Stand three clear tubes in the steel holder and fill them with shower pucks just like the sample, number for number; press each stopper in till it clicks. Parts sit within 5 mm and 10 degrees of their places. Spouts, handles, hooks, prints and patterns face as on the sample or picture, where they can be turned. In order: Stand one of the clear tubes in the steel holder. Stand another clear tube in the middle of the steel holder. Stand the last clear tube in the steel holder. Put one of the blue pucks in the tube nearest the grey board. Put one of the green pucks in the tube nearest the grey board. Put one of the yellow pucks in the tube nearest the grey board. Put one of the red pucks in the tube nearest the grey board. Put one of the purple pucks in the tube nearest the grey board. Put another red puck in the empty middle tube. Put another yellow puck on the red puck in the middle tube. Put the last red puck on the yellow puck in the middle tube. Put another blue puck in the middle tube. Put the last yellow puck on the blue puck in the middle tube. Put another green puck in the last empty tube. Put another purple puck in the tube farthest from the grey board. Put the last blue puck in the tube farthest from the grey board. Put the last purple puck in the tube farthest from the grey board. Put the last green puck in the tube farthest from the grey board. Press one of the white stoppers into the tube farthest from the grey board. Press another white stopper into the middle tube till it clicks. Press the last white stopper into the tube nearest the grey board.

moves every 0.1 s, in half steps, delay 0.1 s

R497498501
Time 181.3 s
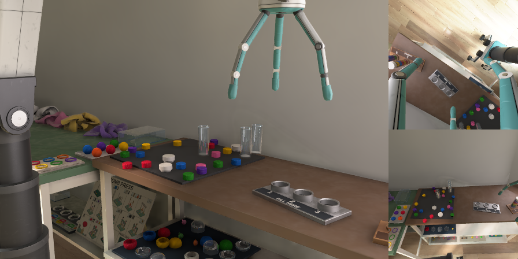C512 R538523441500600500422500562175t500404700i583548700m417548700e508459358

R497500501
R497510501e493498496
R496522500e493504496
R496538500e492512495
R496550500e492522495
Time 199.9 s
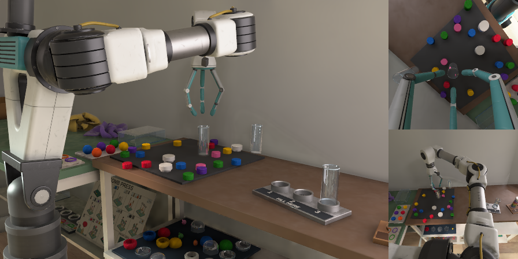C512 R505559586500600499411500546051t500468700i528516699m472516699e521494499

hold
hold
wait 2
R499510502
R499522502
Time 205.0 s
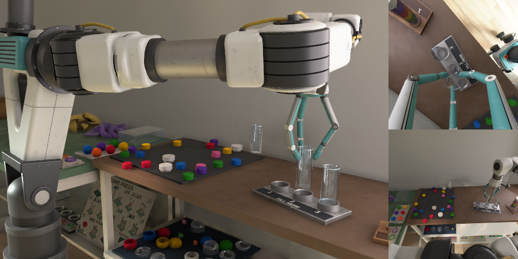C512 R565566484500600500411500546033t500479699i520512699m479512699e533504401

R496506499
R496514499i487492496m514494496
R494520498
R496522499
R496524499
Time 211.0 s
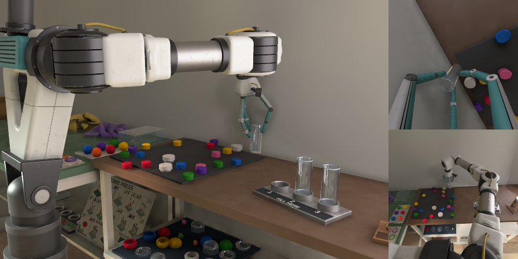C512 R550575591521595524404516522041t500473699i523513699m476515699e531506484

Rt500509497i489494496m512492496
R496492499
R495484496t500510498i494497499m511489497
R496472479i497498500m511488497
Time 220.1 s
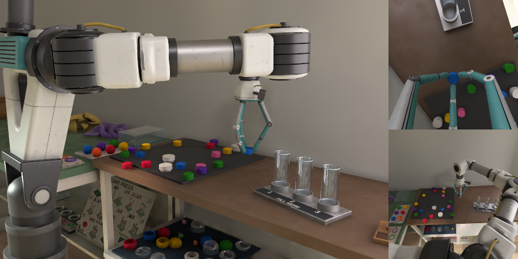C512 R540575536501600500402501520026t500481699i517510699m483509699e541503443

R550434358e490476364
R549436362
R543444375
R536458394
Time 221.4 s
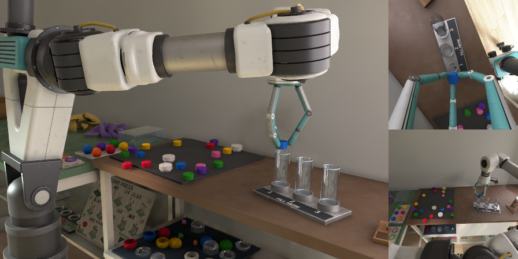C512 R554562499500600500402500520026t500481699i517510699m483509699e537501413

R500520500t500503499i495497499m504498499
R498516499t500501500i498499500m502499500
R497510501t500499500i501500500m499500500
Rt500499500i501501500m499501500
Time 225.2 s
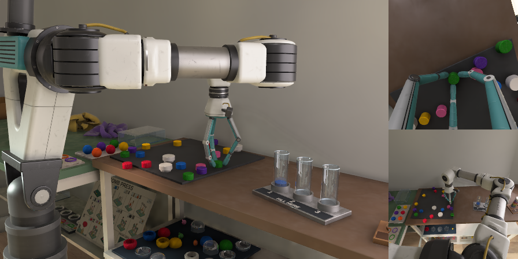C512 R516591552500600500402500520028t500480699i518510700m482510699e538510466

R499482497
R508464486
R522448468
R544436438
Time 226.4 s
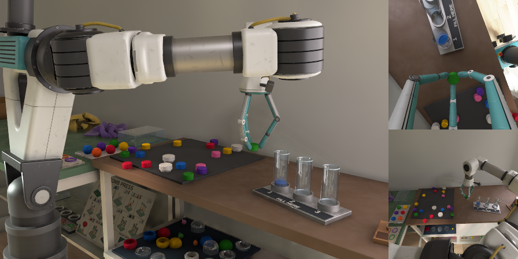C512 R542567516500600500402500520027t500481699i518509699m483510699e540501425

R566458406
R546480434
R528498457
R513506479
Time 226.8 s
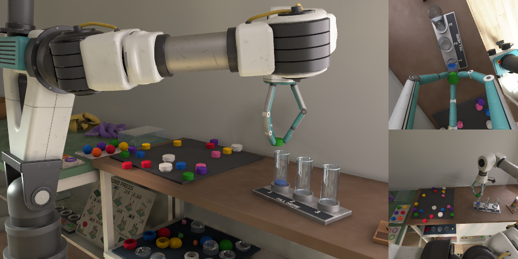C512 R552561502499600500402499520026t500481699i518509699m483510699e538500415

hold
hold
hold
hold
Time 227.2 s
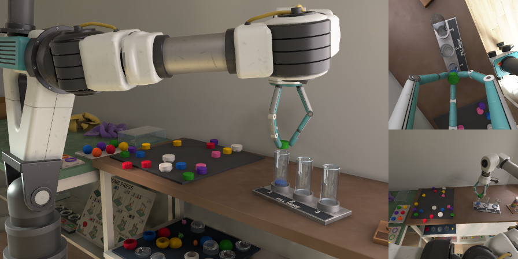C512 R554562500500600500402500520026t500481699i518509699m483510699e537501413

R496504500
R496512500
R496518500
R496518499i495498499m505498499
R496512499t500501500i498499500m502499500
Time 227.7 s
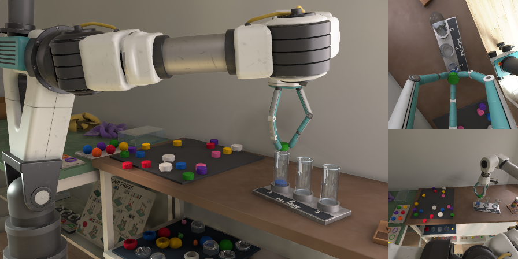C512 R554564500500600500402500520026t500481699i518509699m483510699e537501413

R496508500t500499500i501500500m499500500
Rt500498500i501500500m499500500
Rt500498500i502501500m498501500
R497494501t500497500
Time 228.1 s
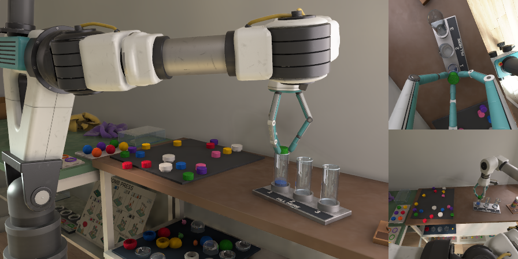C512 R554566500500600500402500520030t500479699i519510700m481510699e537502413

R496488500t500495500i504503500m496503500
R487476510
R476470523t500497501
R452474550m499501500
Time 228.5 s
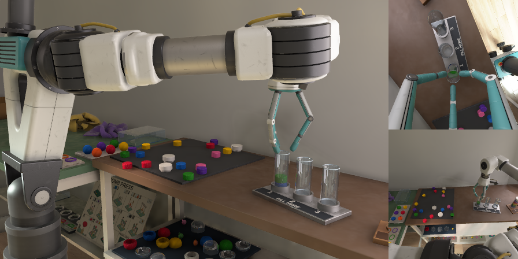C512 R553565500500600500402500520039t500474699i523513700m477513699e537501414

R430486573t500499500e514488562
R408502597e517488582
R393512610i500501500
R383518619
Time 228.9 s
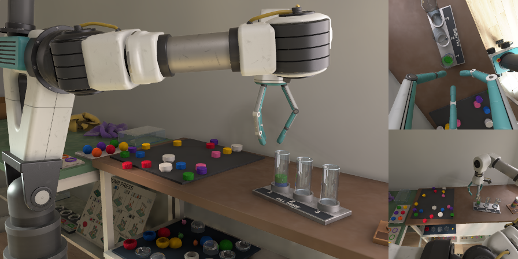C512 R545563510500600500402500520041t500473699i523513700m477513699e539500422

R383522621
R382524623
R383522621
R383522621
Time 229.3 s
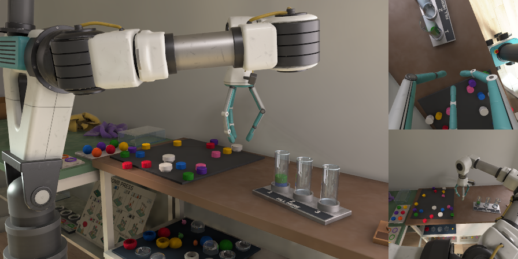C512 R524567532500600499402500520041t500473699i523514700m477513699e541500448

R383522621e477502637
R383524621
R383524621
R383522621
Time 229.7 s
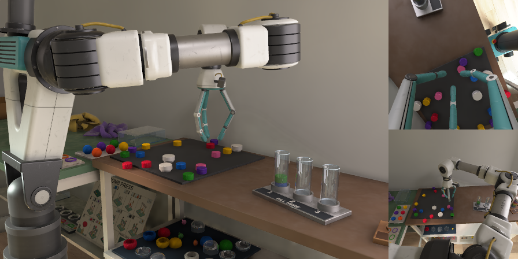C512 R508570549500600499402500520041t500473699i523514700m477513699e538500466

R383522621
R383522621503500499500
R383524621
R383524621
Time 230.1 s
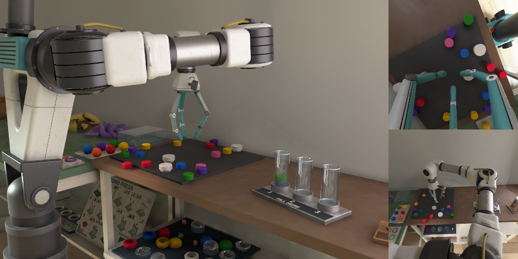C512 R489574569500600499402500520041t500473699i523514700m477513699e528501490

R383524619
R383524619
R384524617
R394524608
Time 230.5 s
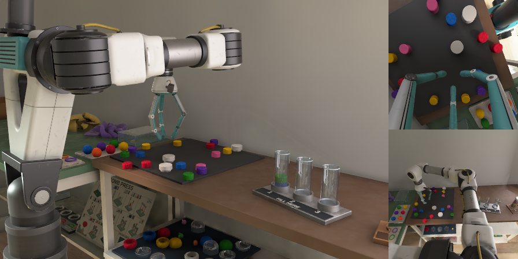C512 R471578589500600499402500520041t500473699i523514700m477513699e512504511

R409526593
R435528567
R458530541
R479522520
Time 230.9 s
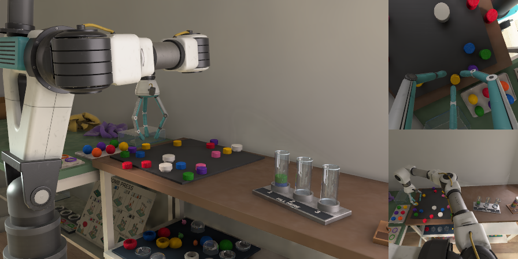C512 R455583605500600499402501520041t500473699i523514700m477513699e493507525

R491512507
hold
hold
hold
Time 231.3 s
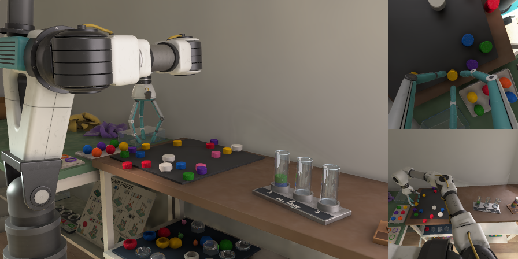C512 R453586608500600500402500520041t500473699i523514700m477513699e490509527

hold
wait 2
R500498496
hold
hold
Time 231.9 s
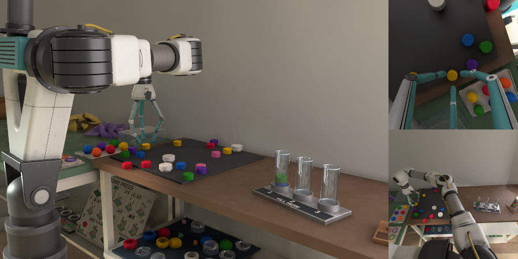C512 R453586608500600500402500520041t500473699i523514700m477513699e490509526

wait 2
R502506501
R503516503
R501524503
R500526500t500502500i497498500m502499500
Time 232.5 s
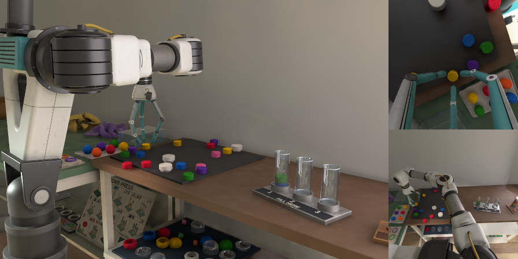C512 R453588608500600500402500520041t500473699i523514700m477513699e490510526

R498520499t500508500i495497500m507496500
R499512497t500510500i495497500m504497500
R498506499t500504500i495497500m504497500
Ri498498499
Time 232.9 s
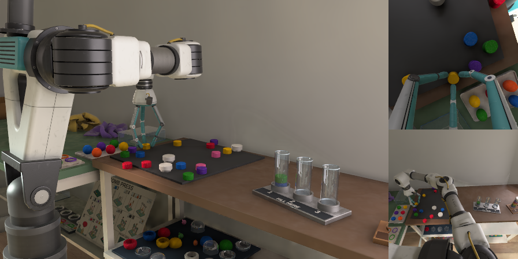C512 R453591608500600500402500520029t500481699i519511700m481511700e490511526

R498500499t500504498i493496497m508496497
hold
R500492500t500506499m508496498
R501482496t500505499
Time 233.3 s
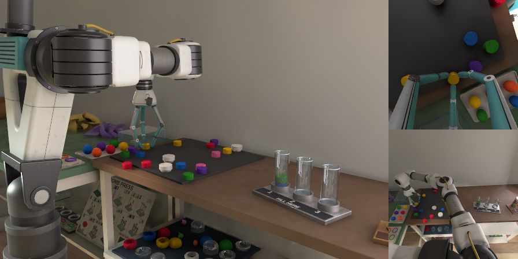C512 R453591608500600500402500520027t500481699i517510699m483510699e490512526

R512466486m507496498
R528456468
R554452440
R577454415497500501500
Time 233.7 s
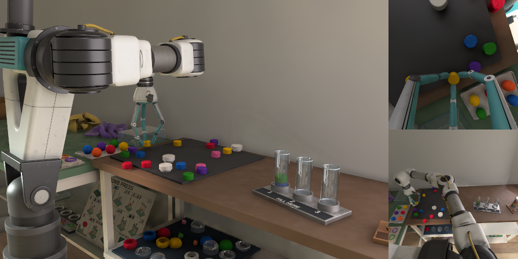C512 R455587606501600500402501520027t500481699i517510699m483510699e493509525

R596458394
R605464383
R608466380
R611468378
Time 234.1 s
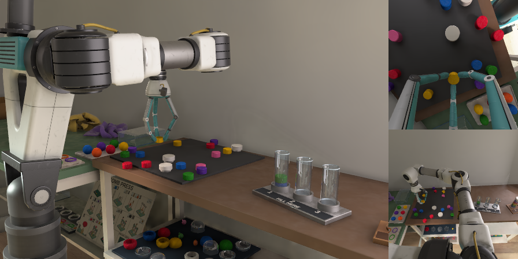C512 R469581591500600500402500520027t500481699i517510699m483510699e510505512

R610468380
R608468380
R608468380
R608468380
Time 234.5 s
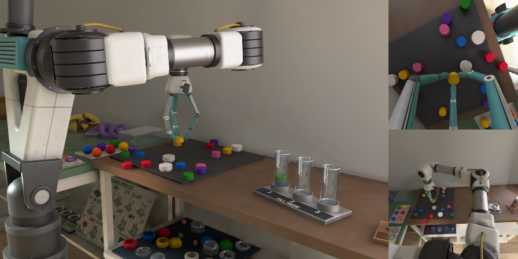C512 R488576572500600500402500520027t500481699i517510699m483510699e527503492

R608468380i493497499m507495498
R608468381e546486359
R608468381
R608468380
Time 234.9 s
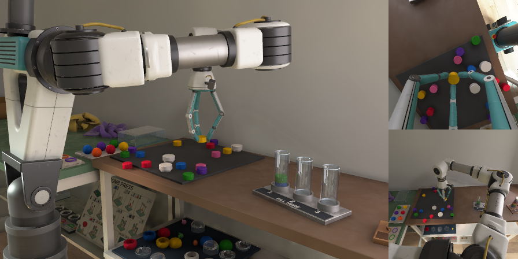C512 R508570550500600500402500520027t500481699i517510700m482510699e539500463

R608468380
R608468381
R608468381
R608468381
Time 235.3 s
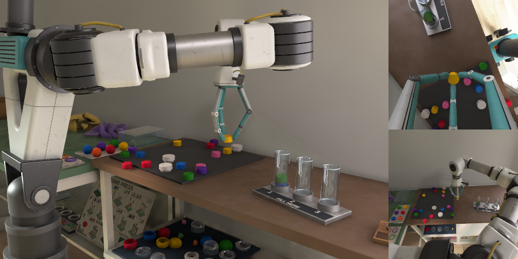C512 R524566532500600500402500520027t500481699i517510700m482510699e541499445

R608468381e488498373
R604470384e483496381
R594474395
R579484411
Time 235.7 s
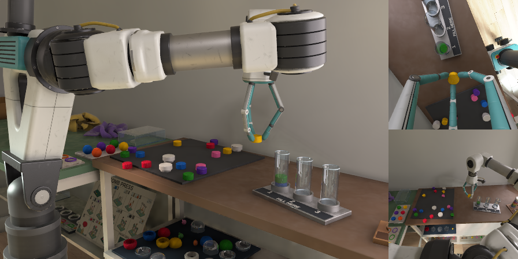C512 R542561513499600500402499520027t500481699i517510700m482510699e540499425

R558498437499500497500
R535510460
R516512481
hold
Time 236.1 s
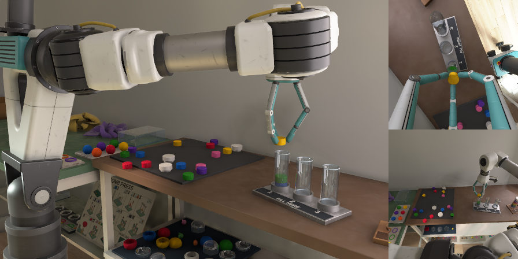C512 R553561501500600500402500520027t500481699i517510700m482510699e537500414

hold
hold
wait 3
R495496502
hold
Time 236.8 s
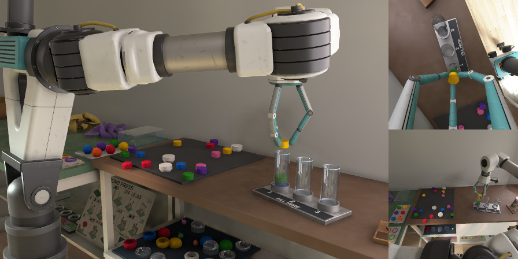C512 R555562500500600500402500520027t500481699i517510700m482510699e537500413

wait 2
R497498501
hold
Ri494496498
R498500499499500502500
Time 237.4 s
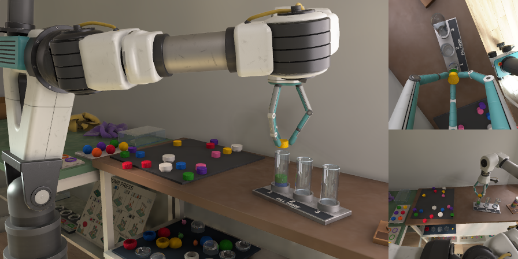C512 R554562500500600500402500520027t500481699i517510700m482510699e537500414

R497504497500500504500
R498510495
R500514496
R499514497501500503500
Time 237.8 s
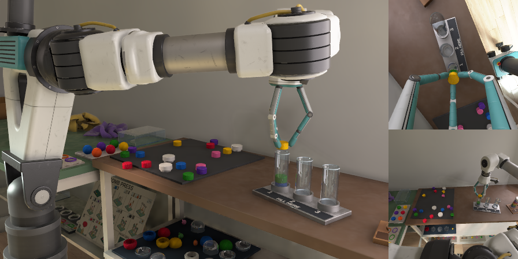C512 R554563500498600500402499520027t500481699i517510700m482510699e537501413

R498514499
R497512501t500502499i497498499m504498499
R496508500t500501500i500500501m500500501
R496504500t500499500i501501500m499500500
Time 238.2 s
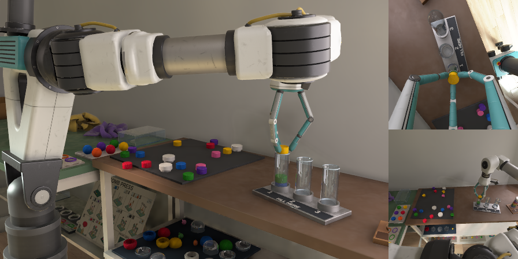C512 R554566499497600500402497520028t500481699i518510700m482510700e537502413

Rt500498500i501501500m499501500
R497496501t500497500i502501499m498501499
R497492501t500497500i503501500m498501500
R491482505t500495500i505503500m496502500
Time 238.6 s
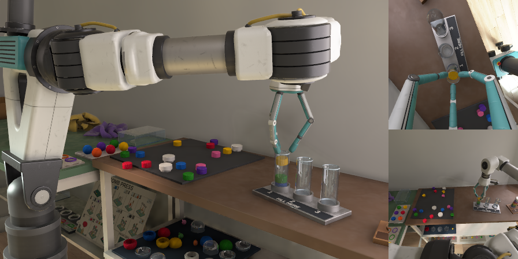C512 R554566499497600500402497520032t500478699i520511700m480511700e537502413

R478474511m497502500
R454474525i502501500
R424484541
R393500558
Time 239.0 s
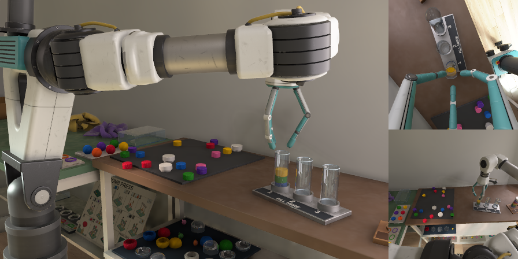C512 R551563502497600500402497520041t500474699i524514700m477513700e537501414

R370514571e514496557
R359524579501500498500
R353528581
R351530583
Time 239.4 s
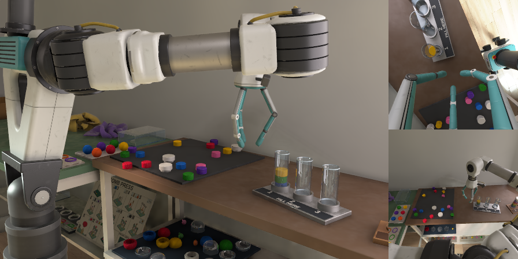C512 R528566515499600500402499520041t500474699i524514700m477513700e540500427

R349532582500500500500
R349532582e502504624
R349532582e495504631
R351530581e486506637
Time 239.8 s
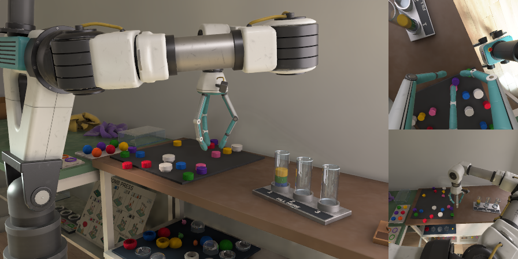C512 R507571526499600500402499520041t500474699i524514700m477513700e541501442

R350530580e474508645
R351532581500500500500
R351532581501500498500
R357534577
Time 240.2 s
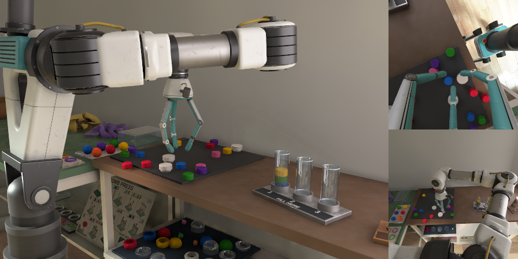C512 R483576540500600499402500520041t500474699i524514700m477513700e538501467

R370532571
R398532556
R429534536
R460530519
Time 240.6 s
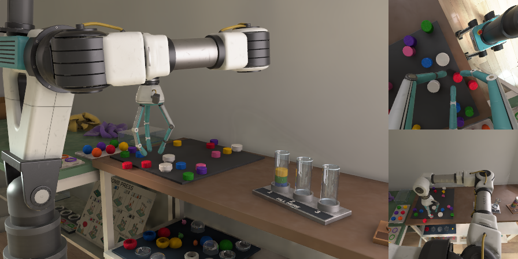C512 R463582551500600499402501520041t500474699i524514700m477513700e528504489

R482518508
hold
hold
hold
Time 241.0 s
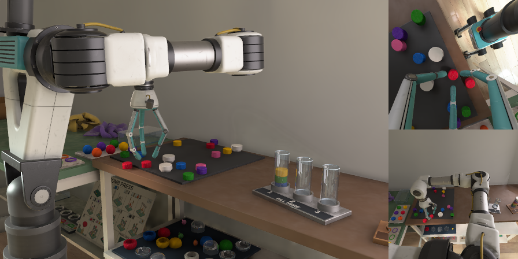C512 R460585552500600500402500520041t500474699i524514700m477513700e526506494

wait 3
R498500499
hold
hold
R498510499
R498520499
R500530500
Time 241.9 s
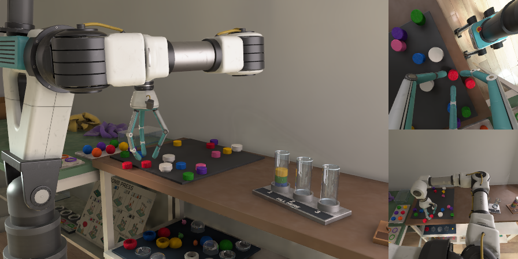C512 R460586552500600500402500520041t500474699i524514700m477513700e526507493

R500530500t500502501i497498500m503499500
R500524500t500507501i495497500m505497500
R497514501t500505500i495497500
Rt500506500i495497500m504497500
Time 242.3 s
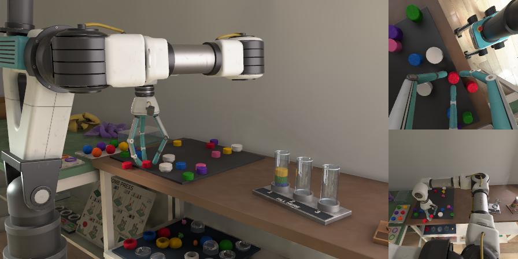C512 R460591552500600500402500520035t500476700i521512700m479512700e526509493

Rt500502499i498499499m501499499
Rt500506498i493496497m506497498
Rt500506498i493496497m507496498
R498492499m507496498
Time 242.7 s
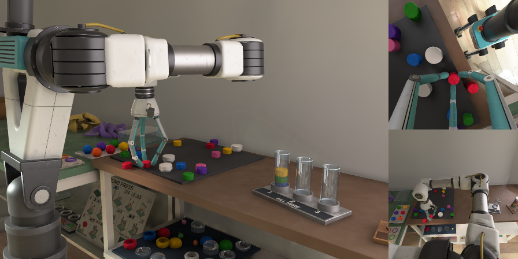C512 R460592552500600500402500520027t500481699i517510699m482510699e526510493

R501484498
R515468489
R535454477
R568446460
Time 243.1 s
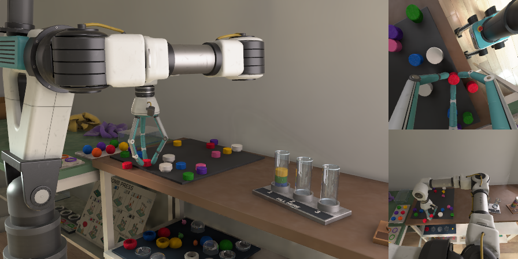C512 R462589551500600500402500520026t500481699i517510699m482510699e528508491

R598446444
R621452430e557472368
R634454422
R639456422
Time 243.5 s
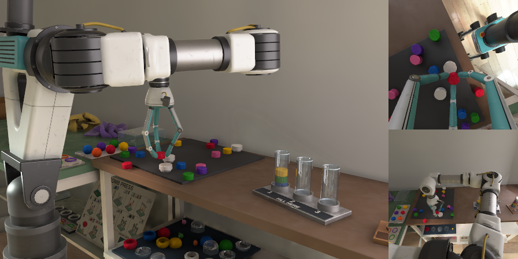C512 R475582544500600500402500520026t500481699i517510699m482510699e534504478

R640458420
R640458420
R640458420
R638458419
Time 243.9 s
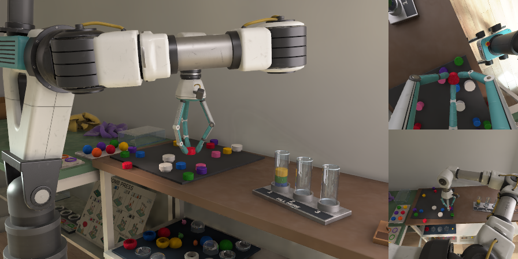C512 R501574530499600501402499520026t500481699i517510699m482510699e541501447

R640458420e497490374
R640456420e491492382
R640456420e486490389
R637458421
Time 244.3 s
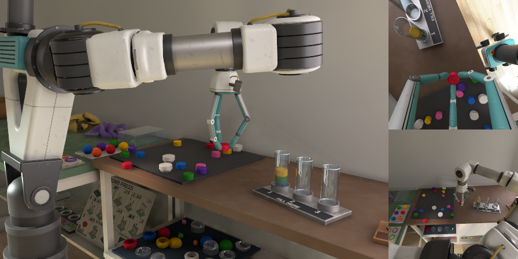C512 R521568518499600500402499520026t500481699i517510699m482510699e541500431

R634460422m508497498
R621468430
R604476438
R574492456
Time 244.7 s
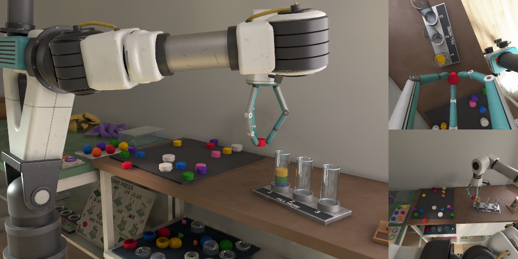C512 R544562505499600500402499520026t500482699i518510699m483510699e538500417

R545506473
R520510487
hold
hold
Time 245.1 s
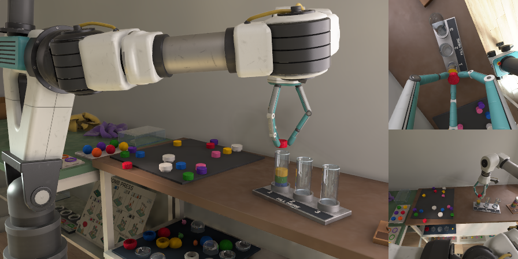C512 R554562500499600500402499520026t500482699i518510699m483510699e537500413

hold
Ri493497499m506496498
R497498501
R497502501
